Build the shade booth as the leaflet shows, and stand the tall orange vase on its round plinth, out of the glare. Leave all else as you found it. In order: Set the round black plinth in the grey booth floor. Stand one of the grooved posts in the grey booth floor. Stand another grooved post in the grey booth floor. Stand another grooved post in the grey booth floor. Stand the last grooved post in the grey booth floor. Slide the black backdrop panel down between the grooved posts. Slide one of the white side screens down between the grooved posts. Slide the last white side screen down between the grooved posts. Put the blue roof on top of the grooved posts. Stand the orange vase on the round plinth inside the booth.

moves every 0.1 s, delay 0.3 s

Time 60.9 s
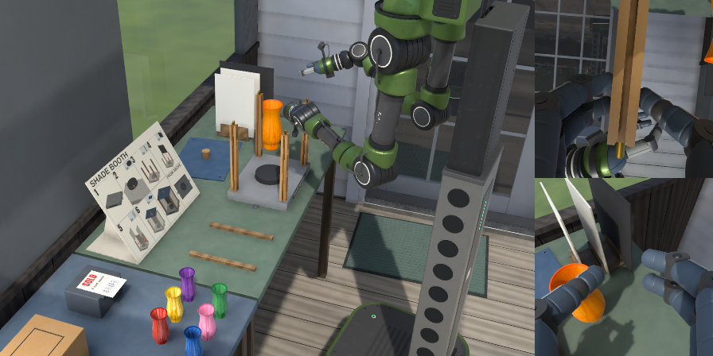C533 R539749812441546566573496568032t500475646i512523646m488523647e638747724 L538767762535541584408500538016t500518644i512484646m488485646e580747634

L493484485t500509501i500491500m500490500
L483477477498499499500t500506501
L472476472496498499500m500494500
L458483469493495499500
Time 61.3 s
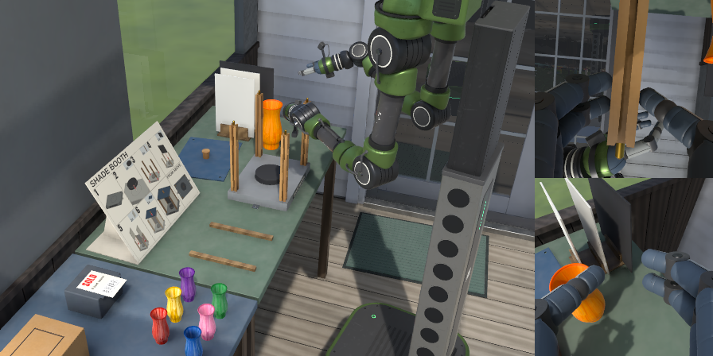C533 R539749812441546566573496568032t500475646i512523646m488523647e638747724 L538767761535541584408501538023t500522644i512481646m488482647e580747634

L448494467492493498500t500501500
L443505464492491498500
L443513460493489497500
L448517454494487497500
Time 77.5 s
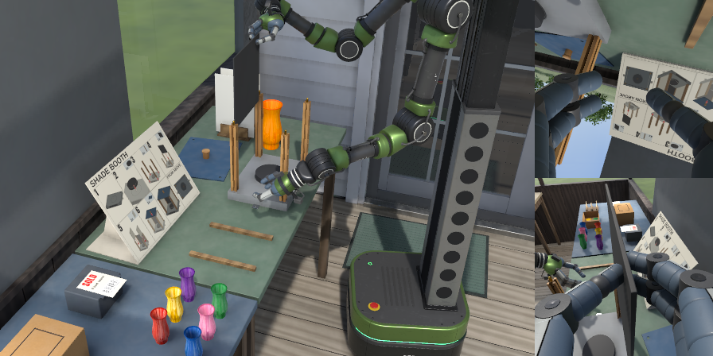C533 R493705769456528415411494544000t500494645i512509646m488508647e580726819 L499794677438556555446521419038t500528645i512473646m488473647e619746699

R502564500
R502565500
R502565500
R502565501
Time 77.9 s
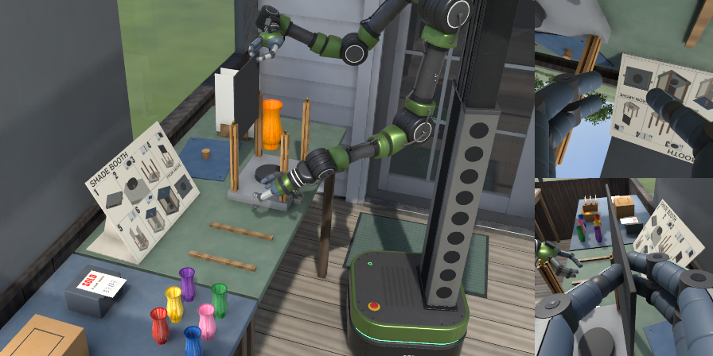C533 R493722769456527414410494544000t500493645i512509646m488508647e585730819 L499794677438556555446521419038t500528645i512473646m488473647e619746699

R502564501
R502558501
R502549501
R502537501
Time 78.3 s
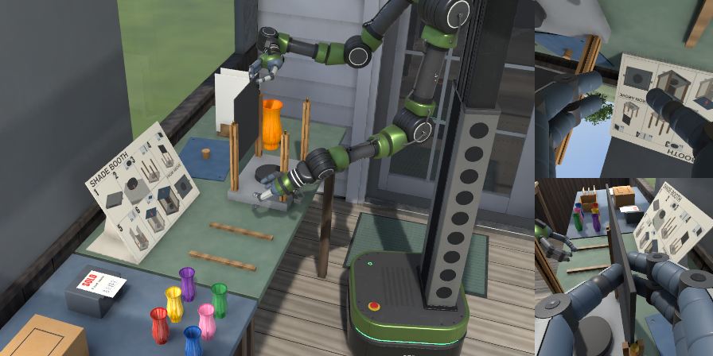C533 R493743769456527414410494544000t500493645i512509646m488508647e588732819 L499794677438556555446521419038t500528645i512473646m488473647e619746699

R502526500
R502516500
hold
Ri500478487
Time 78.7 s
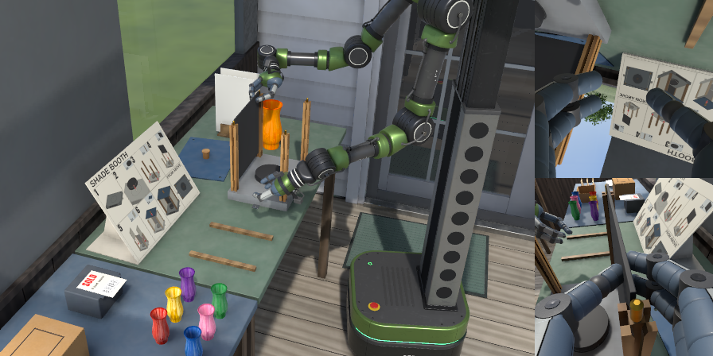C533 R493759769456527414410494544000t500493645i512509646m488508647e588732819 L499794677438556555446521419038t500528645i512473646m488473647e619746699

hold
hold
hold
Rt500512494i500489494m500489495
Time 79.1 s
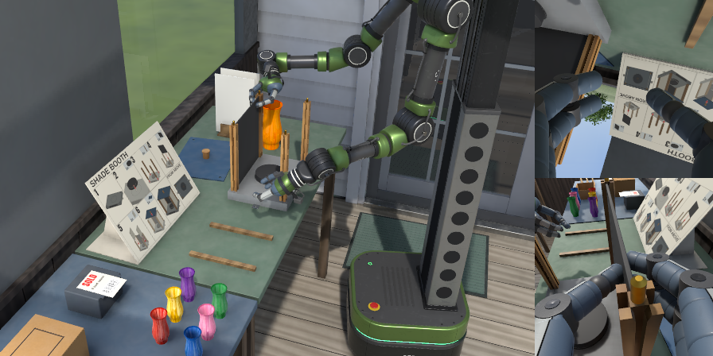C533 R493763769456527414411494544000t500493645i512509646m488508647e587732819 L499794677438556555446521419038t500528645i512473646m488473647e619746699

R501500501t500501500i500500501m500499500
R501499501t500499500i500501500m500501500
R501497500t500497500i500502500m500502500
R501486500t500497499i500503499m500503499
R501474500500501500500t500491499i500508499m500508499
R500464503501504499500t500484500i500514500m500514500
R499462508502508497500t500487500i500511500m500512500
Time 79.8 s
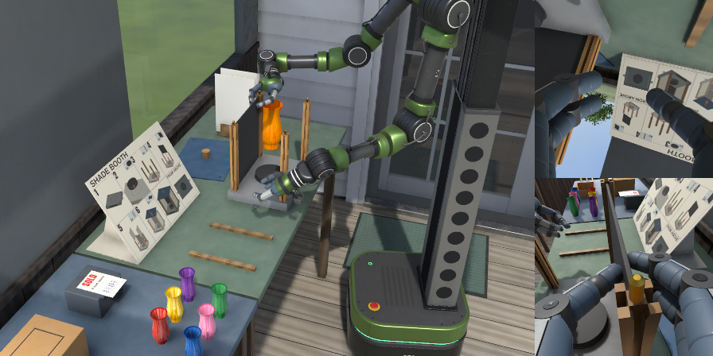C533 R493763769456527415411494544002t500491646i512511647m488510647e587732819 L499794677438556555446521419038t500528645i512473646m488473647e619746699

R496465516503513494500
R492470525503518492500t500497500i500502500m500503500
R489478532504521491500
R487483536504523491500
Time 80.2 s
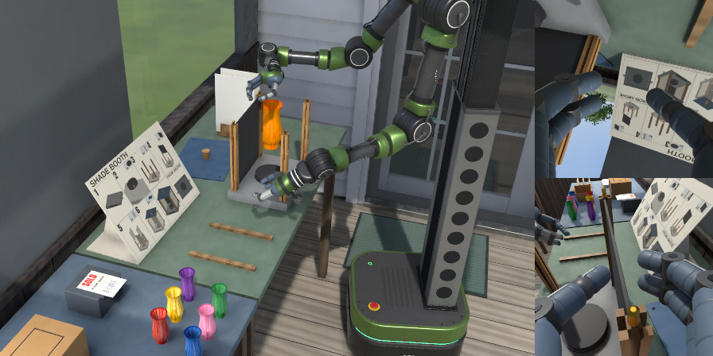C533 R493755770453529416412495547027t500478645i512522646m488521647e590733819 L499794677438556555446521419038t500528645i512473646m488473647e619746699

R487489538504524490500
R487492539504524490500
R487496541505524490500
R488499541505524490500
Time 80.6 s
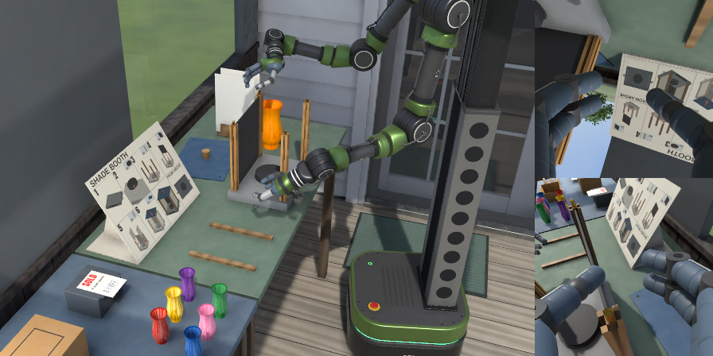C533 R489747779441537429423500564032t500475645i512524646m488524647e594736820 L499794677438556555446521419038t500528645i512473646m488473647e619746699

R489502542505524490500
R491504542505525490500
R493507543505525491500
R495509543505525491500
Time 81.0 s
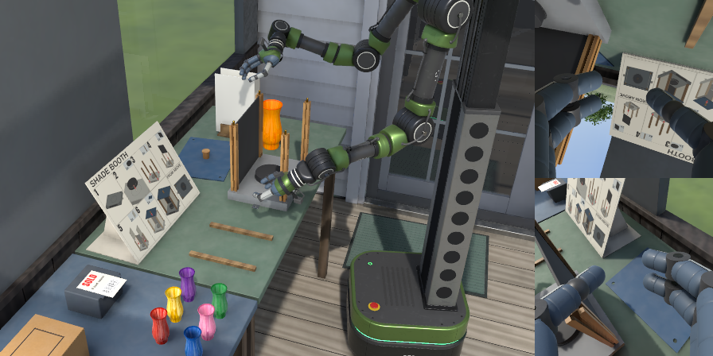C533 R484746791429548448442504581032t500475645i512524646m488524647e597737822 L499794677438556555446521419038t500528645i512473646m488473647e619746699

R497509544505524491500
R498508545505524490500
R498506546505524490500
R497504546505525491500
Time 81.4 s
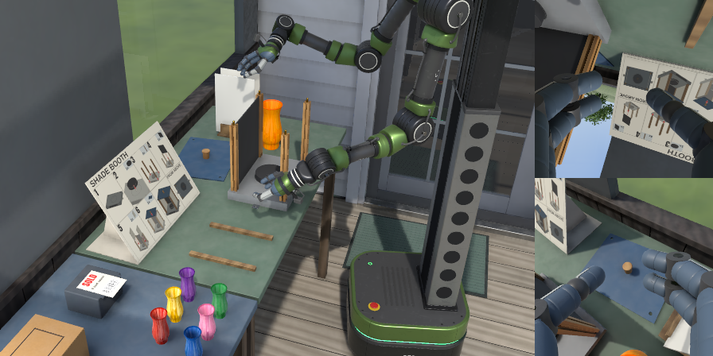C533 R481748805424558470466504594032t500475645i512524646m488524647e600738823 L499794677438556555446521419038t500528645i512473646m488473647e619746699

R496501546505525491500
R495500546505525491500
R495500546505525491500
R495501545505525491500
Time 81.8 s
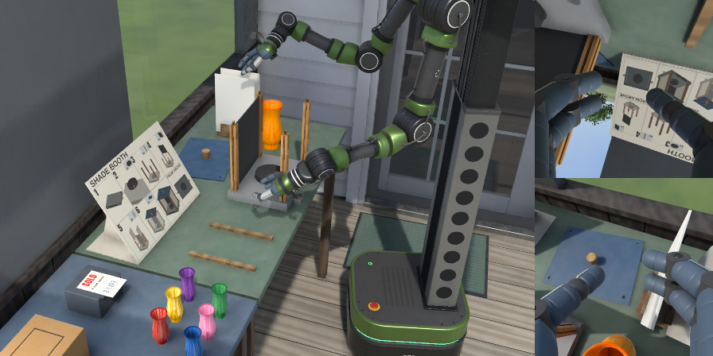C533 R480751819426567493491501600032t500475645i512524646m488524647e601739824 L499794677438556555446521419038t500528645i512473646m488473647e619746699

R495505542505524491500
R495507538504523492500
R496512529504519493500
R498515519503514495500
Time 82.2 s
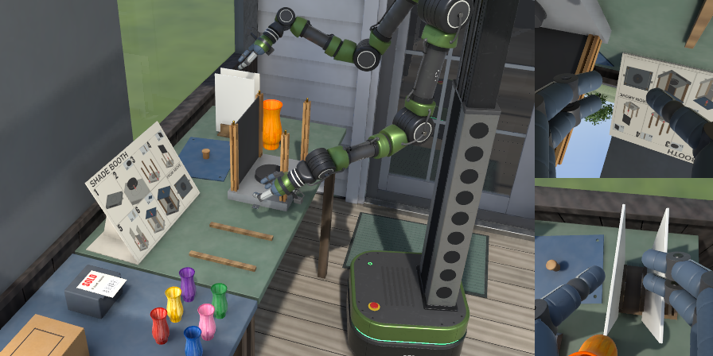C533 R478752834434574515517495598032t500475645i512524646m488524647e598737825 L499794677438556555446521419038t500528645i512473646m488473647e619746699

R499512510502509497500
hold
hold
hold
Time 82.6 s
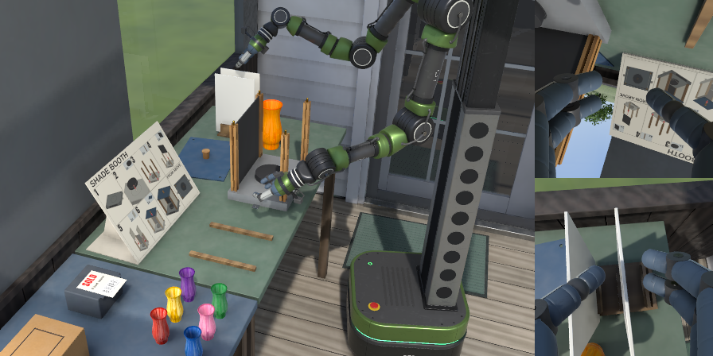C533 R476755845445578532538489592032t500475645i512524646m488524647e594735825 L499794677438556555446521419038t500528645i512473646m488473647e619746699

hold
R502509500t500504500i500496500m500495500
R502518500
R502526500t500504500m500495500
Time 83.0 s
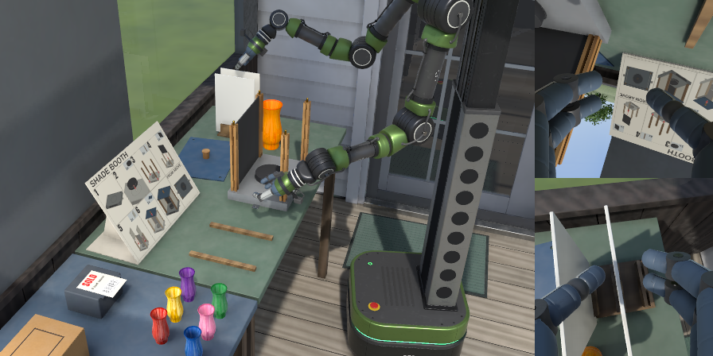C533 R476757846448578534541488590032t500475645i512524646m488524647e594735825 L499794677438556555446521419038t500528645i512473646m488473647e619746699

R502527500t500504500i500496500m500495500
R501523500t500504500m500495500
R501518500t500504500i500496500m500495500
Rt500504500i500496500m500495500
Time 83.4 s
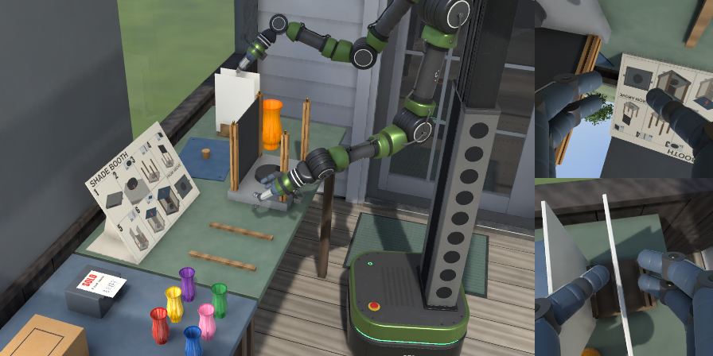C533 R476762846448578534541488590024t500479645i512520646m488519647e595736825 L499794677438556555446521419038t500528645i512473646m488473647e619746699

Rt500504500m500495500
R502501500t500504500i500496500m500495500
Rt500504500i500496500m500495500
Rt500504501m500495500
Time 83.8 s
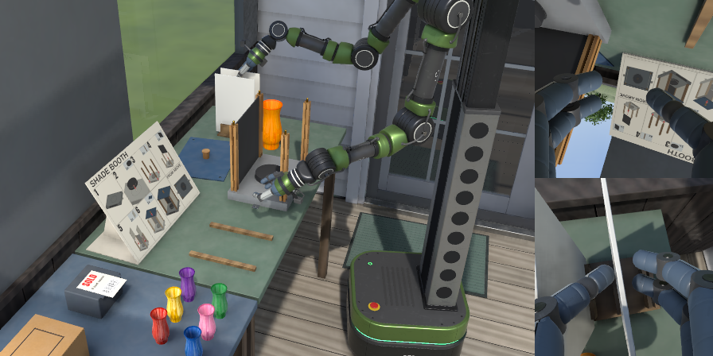C533 R476768846448578534541488590014t500484645i512516646m488513647e596737825 L499794677438556555446521419038t500528645i512473646m488473647e619746699

Rt500504501i500496501m500495500
Rt500505500i500496501m500495500
Rt500500499i500496500m500499499
R501498500i500494500
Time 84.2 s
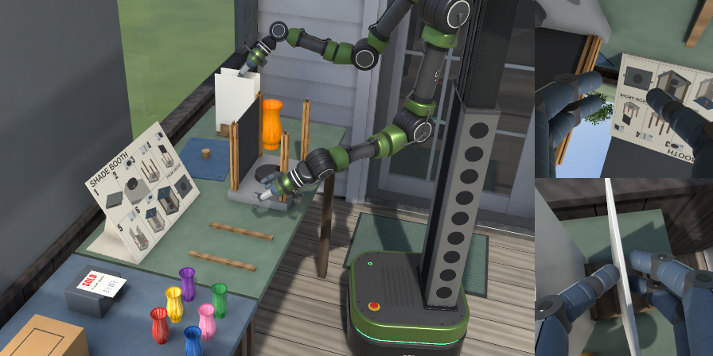C533 R476768846448578534541488590005t500488646i512512646m488508647e597737825 L499794677438556555446521419038t500528645i512473646m488473647e619746699

R501488500t500507497i500496498m500494497
R501474500t500518493i500490495m500487495
R501454500t500526486i500484491m500480491
R501440500t500526485i500481490m500478489
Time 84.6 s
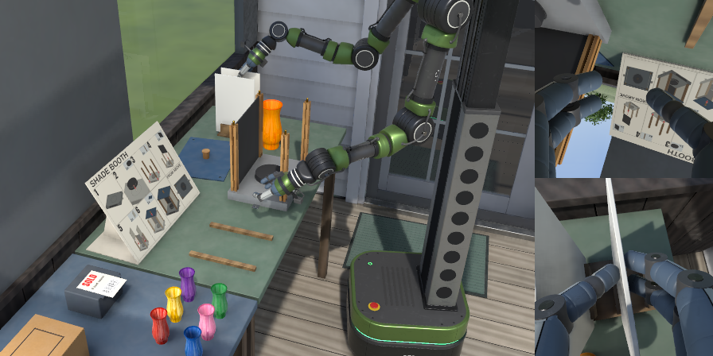C533 R476768846448578534541488590002t500488646i512507647m488508647e597737825 L499794677438556555446521419038t500528645i512473646m488473647e619746699

R501429500
R501425498t500524486
R502423496
R502423493
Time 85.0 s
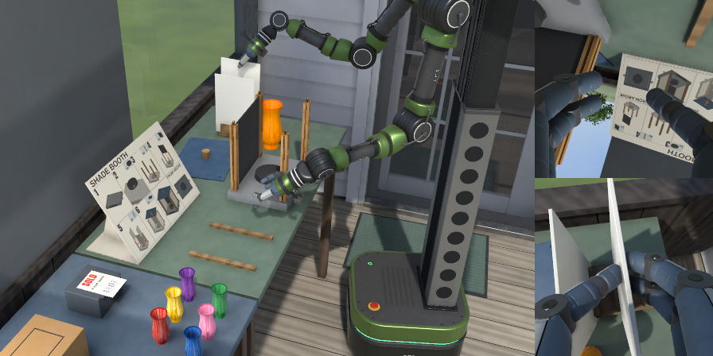C533 R476755846447578534541488590000t500492645i512507646m488507647e595736825 L499794677438556555446521419038t500528645i512473646m488473647e619746699

R503423490
R504424486
R505426480
R505428473501501500500
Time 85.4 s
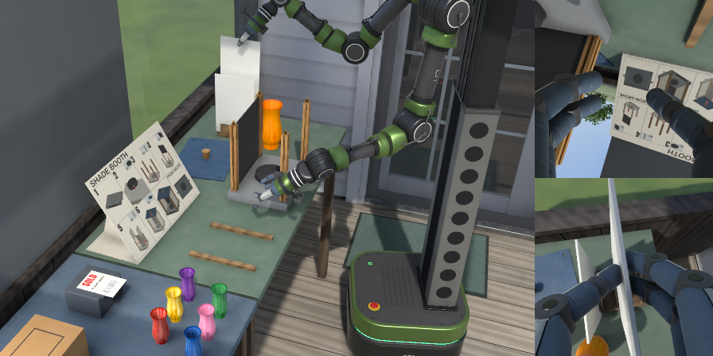C533 R476732845447578534541488590000t500492645i512507646m488507647e587731826 L499794677438556555446521419038t500528645i512473646m488473647e619746699

R506433464
R507439455
R508450446
R509460438
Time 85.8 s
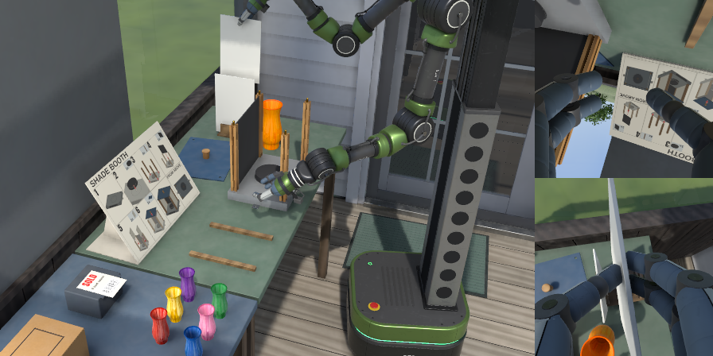C533 R477712840448578535541488590000t500492645i512507646m488507647e577724826 L499794677438556555446521419038t500528645i512473646m488473647e619746699

R509470431
R508477428
R507484426
R507488425
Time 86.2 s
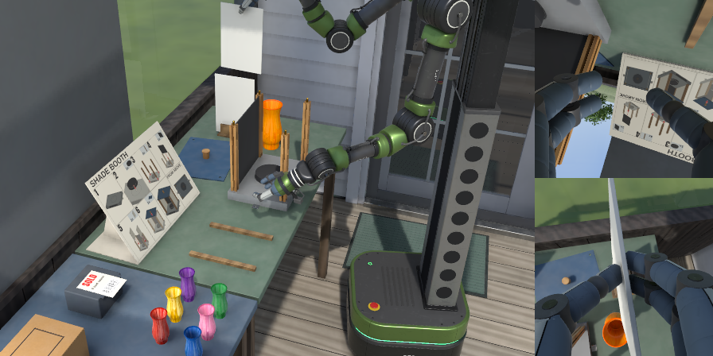C533 R479695824448578535542487590000t500492645i512507646m488507647e570717818 L499794677438556555446521419038t500528645i512473646m488473647e619746699

R507491425499500500500i500480489
R508492425
R508494425
R510495425
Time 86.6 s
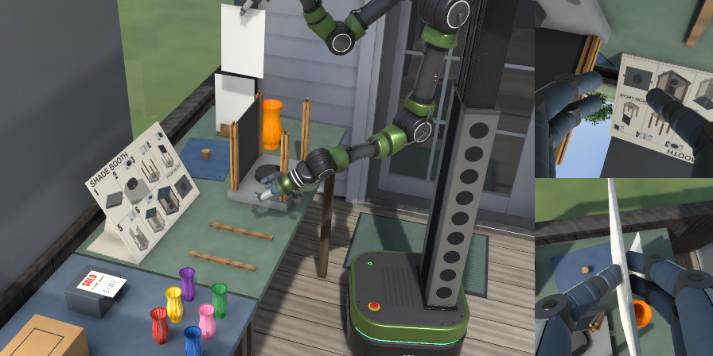C533 R481689798448578536542487590000t500492645i512507646m488507647e567714805 L499794677438556555446521419038t500528645i512473646m488473647e619746699

R511495425499499501500
R512494425
R514494426
R515494426
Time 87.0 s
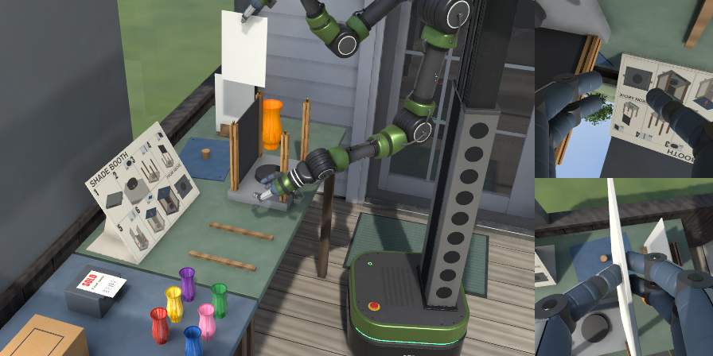C533 R483687775448578535542488590000t500492645i512507646m488507647e568711791 L499794676438556555446521419038t500528645i512473646m488473647e619746699

R516494426
R517494426
R518495427500499500500
R519497427
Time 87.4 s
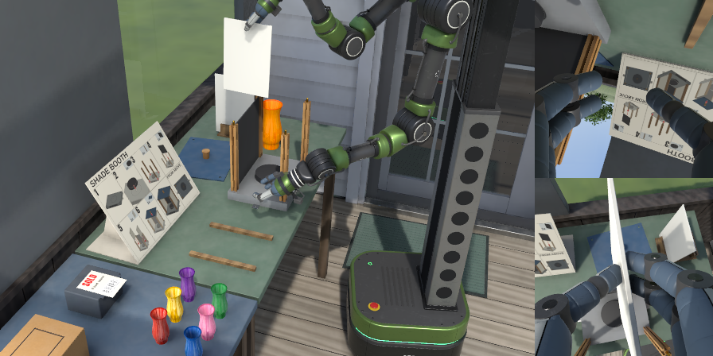C533 R487686751448578534542488590000t500492645i512507646m488507647e571707778 L499794676438556555446521419038t500528645i512473646m488473647e619746699

R519500430
R518504434t500523487m500478488
R515510448
R511514464
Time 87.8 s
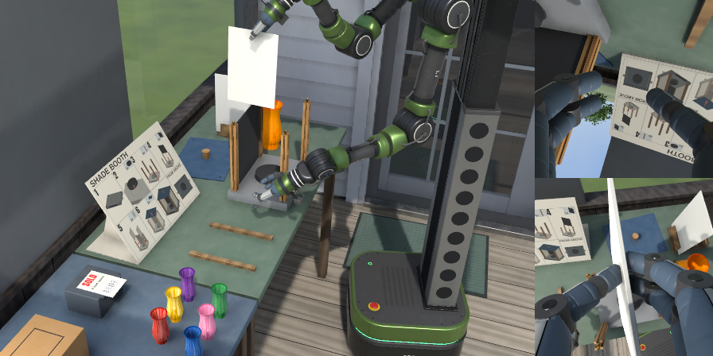C533 R492685728448578534541488590000t500492645i512507646m488507647e575701765 L499794676438556555446521419038t500528645i512473646m488473647e619746699

R507512481
hold
hold
R502500501
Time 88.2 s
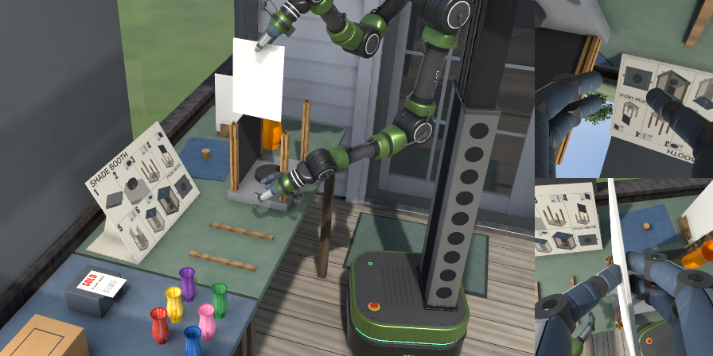C533 R496688712448578534541488590000t500492645i512507646m488507647e580697756 L499794676438556555446521419038t500528645i512473646m488473647e619746699

hold
hold
R500500502499500498500
R498502503498500496500
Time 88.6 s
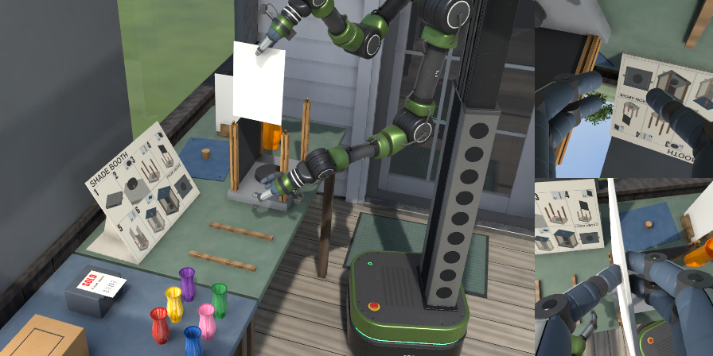C533 R497689711447578534541488590000t500492645i512507646m488507647e581697756 L499794677438556555446521419038t500528645i512473646m488473647e619746699

R496503504498500494500
R495503504498499494500
R497501504498499496500
R499500502
